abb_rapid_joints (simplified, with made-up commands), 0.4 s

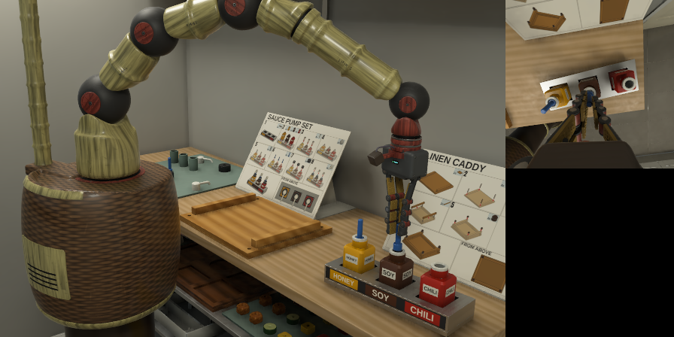R joints 74 42 22 60 0 57 -49, 238 -711 183, 0 0 -100, -41 -91 0, 9. Torso joints 345. Base. Camera -937 -1148 664, 78 56 -28, 58 -82 0
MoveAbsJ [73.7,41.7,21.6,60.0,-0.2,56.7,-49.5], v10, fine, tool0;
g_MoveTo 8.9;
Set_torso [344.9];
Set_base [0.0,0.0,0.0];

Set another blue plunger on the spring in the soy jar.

MoveAbsJ [73.6,42.1,21.5,59.7,-0.4,56.7,-66.9], v10, fine, tool0;
g_MoveTo 6.4;
Set_base [0.0,0.1,0.0];
